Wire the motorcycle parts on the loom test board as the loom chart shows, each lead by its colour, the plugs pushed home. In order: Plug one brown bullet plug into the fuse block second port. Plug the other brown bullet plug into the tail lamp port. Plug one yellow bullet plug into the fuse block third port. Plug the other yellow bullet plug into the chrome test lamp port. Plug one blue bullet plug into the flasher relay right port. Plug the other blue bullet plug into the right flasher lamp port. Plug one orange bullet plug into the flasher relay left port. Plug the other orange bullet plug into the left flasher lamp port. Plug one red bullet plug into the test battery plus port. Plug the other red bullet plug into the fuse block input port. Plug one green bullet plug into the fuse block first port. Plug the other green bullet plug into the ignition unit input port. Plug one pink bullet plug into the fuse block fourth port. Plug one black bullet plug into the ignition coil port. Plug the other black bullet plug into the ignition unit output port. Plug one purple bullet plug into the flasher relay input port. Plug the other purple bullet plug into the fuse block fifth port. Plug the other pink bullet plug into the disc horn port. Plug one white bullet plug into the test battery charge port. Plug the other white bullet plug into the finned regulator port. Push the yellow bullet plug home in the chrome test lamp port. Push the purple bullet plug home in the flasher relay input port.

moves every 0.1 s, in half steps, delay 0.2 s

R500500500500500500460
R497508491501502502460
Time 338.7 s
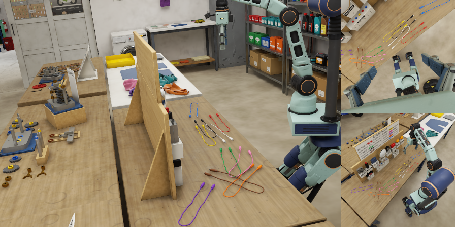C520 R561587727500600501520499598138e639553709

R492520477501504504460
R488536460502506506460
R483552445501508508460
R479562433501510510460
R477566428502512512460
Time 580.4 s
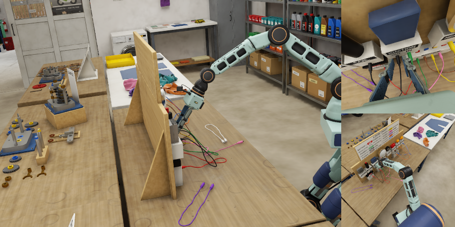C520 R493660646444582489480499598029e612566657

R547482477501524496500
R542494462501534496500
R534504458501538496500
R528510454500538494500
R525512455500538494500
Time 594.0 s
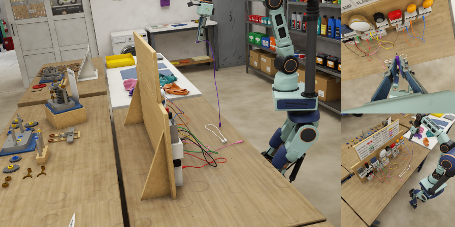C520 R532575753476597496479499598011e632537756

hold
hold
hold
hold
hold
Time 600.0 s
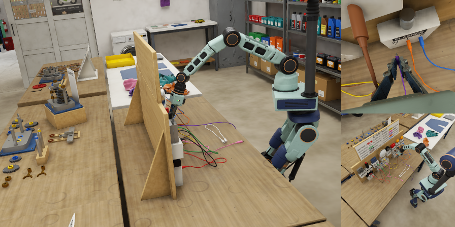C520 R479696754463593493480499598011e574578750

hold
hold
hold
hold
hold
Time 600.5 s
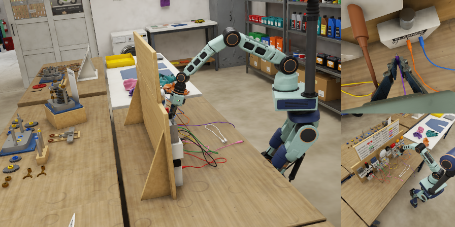C520 R479696754463593493480499598011e574578750

R482500504
R467500508501498497500
R468500505
R477500500
R482500498
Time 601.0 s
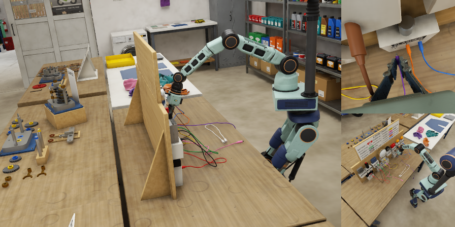C520 R474696755465593493479499598011e572583750

R482500496
R482500496
R480496497
R477496495
R473496497
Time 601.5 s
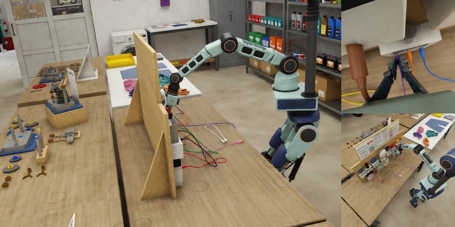C520 R470696754464593493478499598011e570587750

R475494496
hold
hold
R484492497499502498500
hold
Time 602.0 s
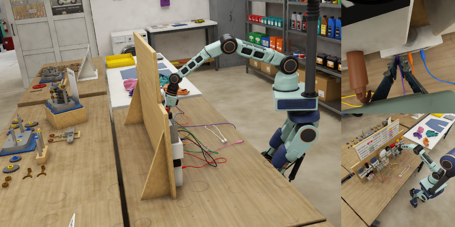C520 R469696754463593493478499598011e570588750

hold
hold
hold
hold
R494494500
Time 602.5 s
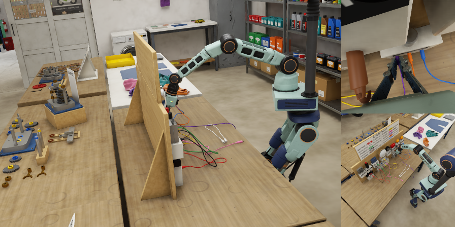C520 R469696754463593493478499598011e570588750

R503496501
R504496501
hold
hold
hold
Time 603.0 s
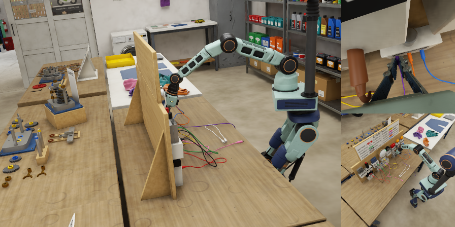C520 R469696754462592493479499598011e570586750

hold
hold
hold
hold
hold
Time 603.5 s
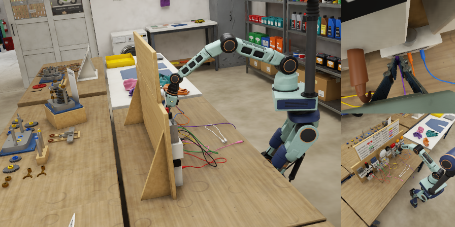C520 R469696754462592493479499598011e570586750

hold
hold
hold
hold
hold
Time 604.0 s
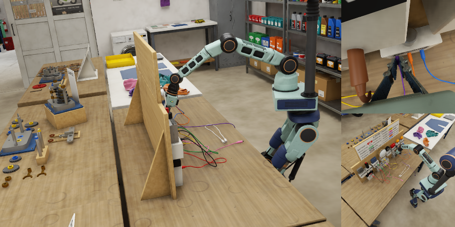C520 R469696754462592493479499598011e570586750

hold
hold
hold
hold
hold
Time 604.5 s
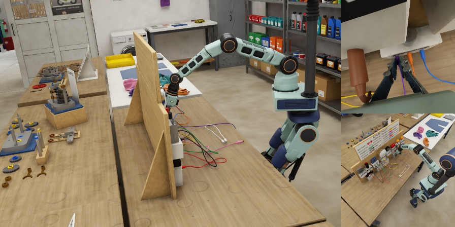C520 R469696754462592493479499598011e570586750

hold
hold
hold
hold
hold
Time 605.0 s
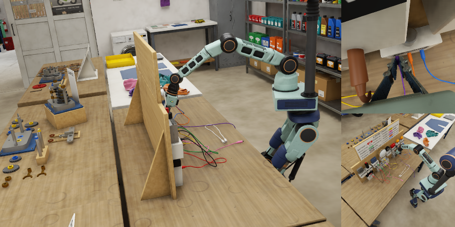C520 R469696754462592493479499598011e570586750

hold
hold
hold
R504498501500500494517
hold
hold
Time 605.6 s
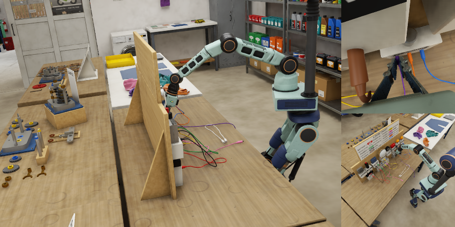C520 R469696754462592493479499598011e570586750

hold
R498498501
R498498501
R505492502
R520480503
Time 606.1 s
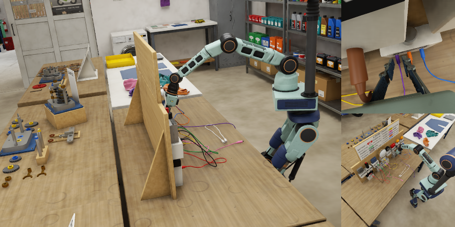C520 R469696754464593493479499598028e570587750

R539460508e527450493
R555444510
R566432513
R577430513
R585436513501500496500
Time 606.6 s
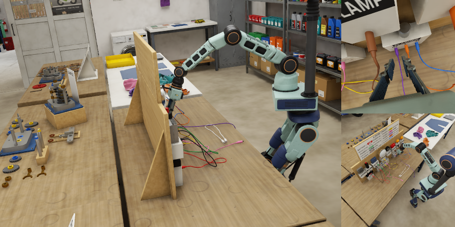C520 R481684757464593493479499598028e579571750

R593448512502500493500
R601466511501500491500
R606488512501500491500
R608504511501500491500
R609516508501500491500
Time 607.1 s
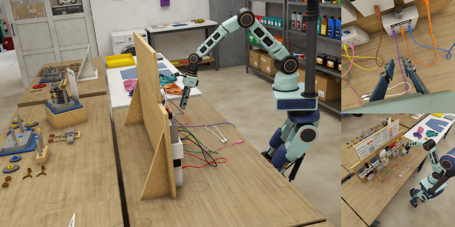C520 R507672760467594494479499598028e598552752

R609522508501500491500
R608524506502500493500
R608526505502500493500
R608528505501500491500
R606530505501500491500
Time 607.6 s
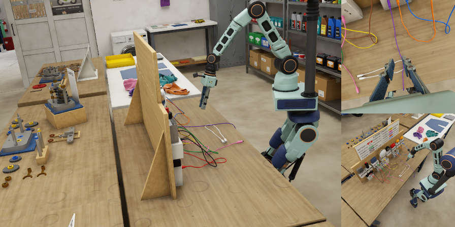C520 R536678762472596495479499598028e612544755

R603532504501500491500
R597532504502500493500
R584534504502500493500
R561532504
R532532501
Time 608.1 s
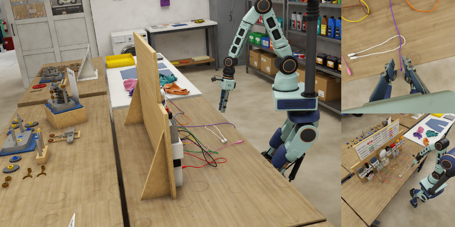C520 R563686763478597496479499598028e619540759

R511524500
R503512501499500498500
hold
hold
hold
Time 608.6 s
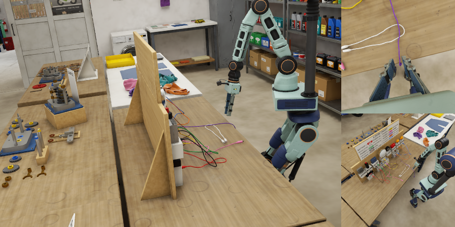C520 R568691764479598496479500598028e616542762

R494520502500500500494
R489542504
R489560504
R494566502
R496552501500500500500
R498530501e473528537
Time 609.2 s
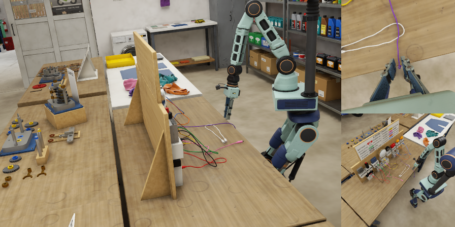C520 R566701764480598496479500598022e603550772

R501514497e490514525
R502504499e497504510
Re499502504
R500502500500500500490
R500502500500500500490
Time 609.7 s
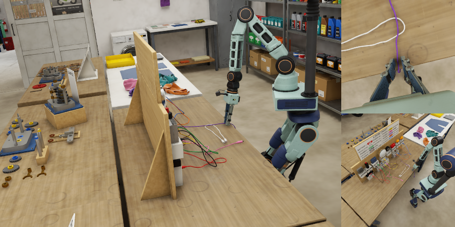C520 R566707764480598496479500598022e599554777

R500502500500500500490
R500500500500500500489
hold
hold
hold
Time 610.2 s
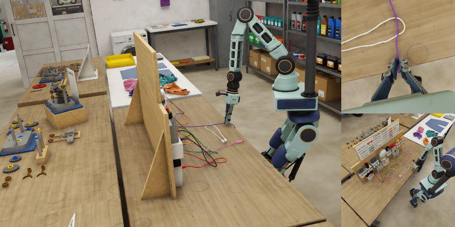C520 R566707764480598496479500598003e599554777

hold
hold
hold
R490486508
R479470518
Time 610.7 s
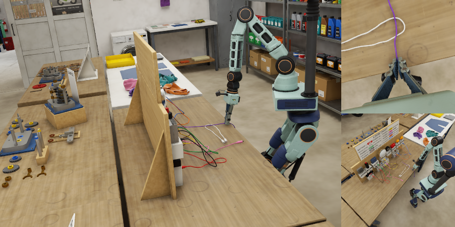C520 R566707764480598496479500598002e599554777

R464456530
R450448539
R437454550
R429466557
R423478563
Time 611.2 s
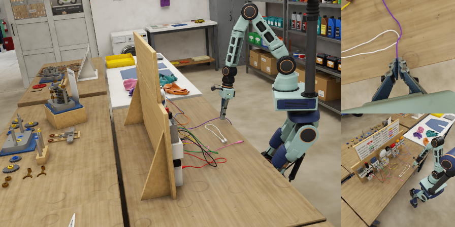C520 R556697772480598495479500598002e604548765

R423490563
R421504564
R423514563
R426526560
R431538556
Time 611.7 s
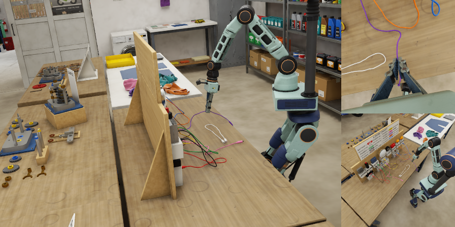C520 R535694789481598496479500598002e594556768

R444544545
R455540535
R470530523
R484520514
R494508506
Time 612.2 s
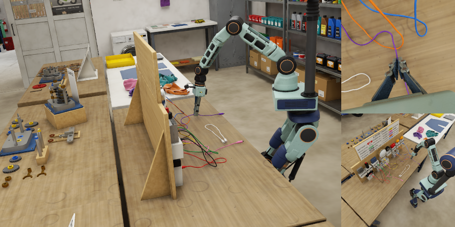C520 R519704802481598496479500598002e582570775

R498502501
hold
hold
R498498501500494500500
R497496503500486500500
